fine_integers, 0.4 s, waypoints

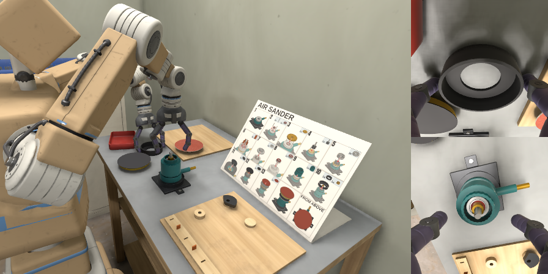R 393 -36 135, 0 0 -100, 96 -27 0, 76, tips 0 -47 146, 0 46 146. L 426 219 17, 0 -34 -94, 100 -1 0, 95, tips 0 58 146, 0 -54 147. Base. Camera 39 -721 524, 53 74 -41, 83 -56 5
39259,-3634,13523,-25001,-18940,-9,7633,0,-4675,14589,0,4618,14638,42593,21944,1736,20391,20268,-3594,9469,0,5759,14627,0,-5370,14685,0,0,0

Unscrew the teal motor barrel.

39274,-3697,13340,-30923,-5658,20,7687,0,-4629,14573,0,4585,14607,42615,21926,2319,20389,20261,-3594,10649,0,6191,14629,0,-6121,14692,14,7,-1
